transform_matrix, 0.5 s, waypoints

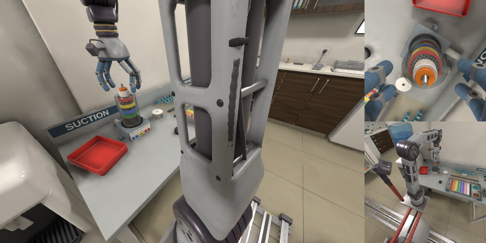R 750 -93 210, 1 0 -100, 86 51 0, 82, tips 18 -49 147, 18 49 146, -18 49 146, -18 -49 147. Base. Camera 304 120 358, 51 -65 -57, -79 -61 0
matrix: -0.509 0.861 0.006 0.750 0.861 0.509 -0.002 -0.093 -0.005 0.004 -1.000 0.210; gripper: 0.082; thumb: 0.018 -0.049 0.147; index: 0.018 0.049 0.146; middle: -0.018 0.049 0.146; ring: -0.018 -0.049 0.147
base: 0.000 0.000 0.000

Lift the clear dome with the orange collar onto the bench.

matrix: -0.488 0.873 0.006 0.750 0.873 0.488 -0.004 -0.093 -0.007 0.003 -1.000 0.169; gripper: 0.059; thumb: 0.018 -0.037 0.147; index: 0.018 0.036 0.146; middle: -0.018 0.036 0.146; ring: -0.018 -0.036 0.146
